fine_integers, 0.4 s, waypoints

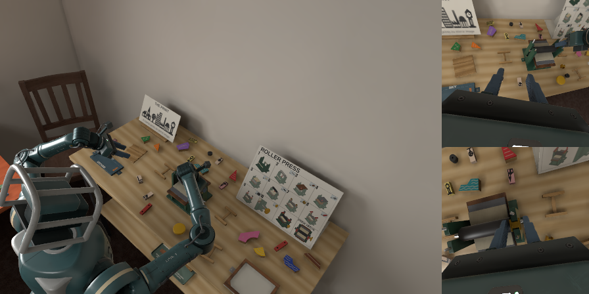R 618 -27 137, 43 1 -90, 0 -100 -1, 32. L 452 273 279, 67 -25 -70, -35 -94 0, 47. Base. Camera -66 -662 1298, 57 44 -69, 65 -76 5
61755,-2681,13698,-30553,-16,-6939,3183,45157,27346,27938,27334,-4890,11393,4735,0,0,0

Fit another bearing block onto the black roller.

59319,-4801,19220,-30436,-538,-7236,3183,46273,19859,24576,27801,-5087,10423,4735,4,4,0
